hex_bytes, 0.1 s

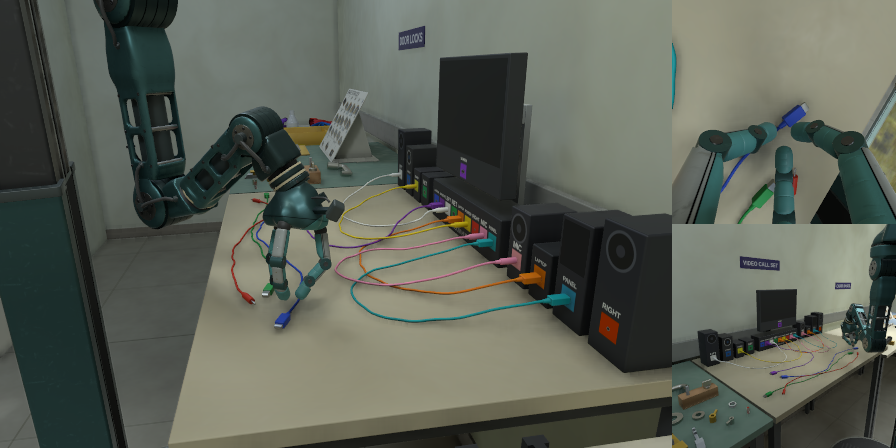R -80 316 677, -11 93 -34, -97 -18 -16, 18, tips 0 -17 152, 15 8 153, -15 9 152. Base. Camera 1210, -1 30 95, 100 3 0

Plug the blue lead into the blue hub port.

7FD7FE80E879748801E0D800800800800800800800800800800800800
